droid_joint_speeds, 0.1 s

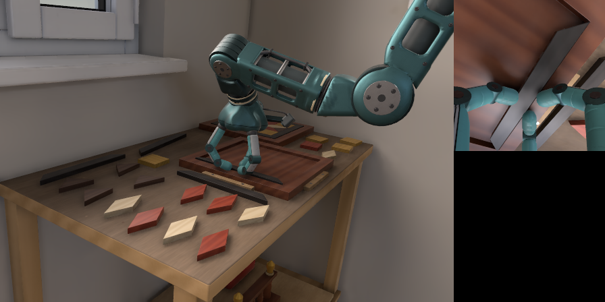R joints -40 12 92 -37 -108 -90, 387 190 15, -4 5 -100, -48 87 7, 25, tips 0 -24 136, 17 10 136, -17 10 136. Torso joints 732. Base. Camera -275 598 308, 83 -47 -30, -47 -88 8

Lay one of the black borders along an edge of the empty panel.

[0.00, 0.00, 0.00, 0.00, 0.00, 0.00, 0.84, 0.000, -0.040, 0.020, 0.010, 0.020, 0.010, -0.010, 0.020, 0.010, 0.000, 0.000, 0.000, 0.00]
